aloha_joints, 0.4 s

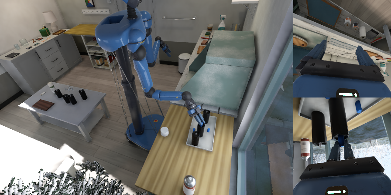R joints 22 2 104 -24 -64 31, 523 -486 1015, 47 -59 -65, 78 63 0, 17. L joints 76 1 120 35 -108 -61, 287 542 1050, 57 0 -82, 0 100 0, 94. Torso joints 802. Base. Camera 318 -1286 1993, -16 73 -66, 99 11 -12
[1.325, 0.020, 2.089, 0.616, -1.881, -1.063, 1.00, 0.390, 0.040, 1.822, -0.424, -1.109, 0.543, 0.18, 0.802, 0.000, 0.000, 0.000]

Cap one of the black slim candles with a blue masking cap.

[1.325, 0.020, 2.090, 0.616, -1.883, -1.062, 1.00, 0.391, 0.043, 1.838, -0.410, -1.143, 0.528, 0.10, 0.801, 0.000, 0.000, 0.000]
